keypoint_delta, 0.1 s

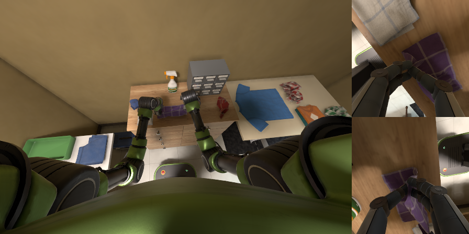R 74 746 463, -1 100 0, -4 0 -100, 0, tips 0 -5 146, 12 3 147, -12 3 147. L -120 762 428, 1 100 2, 48 -2 87, 0, tips 0 5 145, 12 -5 147, -12 -3 146. Base. Camera 1015, 0 89 46, 100 0 0

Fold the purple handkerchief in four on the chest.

R498523543500500463500494464t500516492i500486494m500487494 L503516530489501483489498483t500479489i500517491m500516492 B500500500
